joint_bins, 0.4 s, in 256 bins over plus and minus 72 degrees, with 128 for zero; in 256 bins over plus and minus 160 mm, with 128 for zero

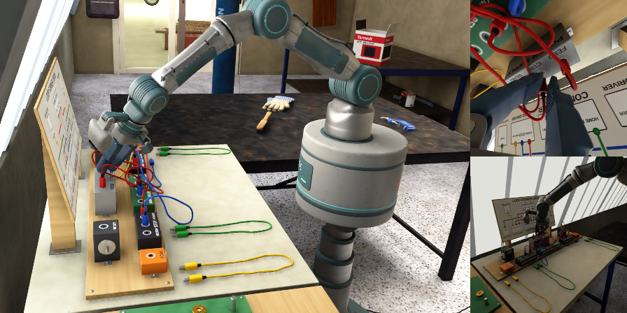R joints -21 55 71 -33 32 90, 792 215 121, 49 -12 -86, 63 73 25, 12. Torso joints 250. Base. Camera 630 1396 655, -15 -91 -38, -99 13 7

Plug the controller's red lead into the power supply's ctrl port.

128 129 127 128 128 128 1 128 128 128 128
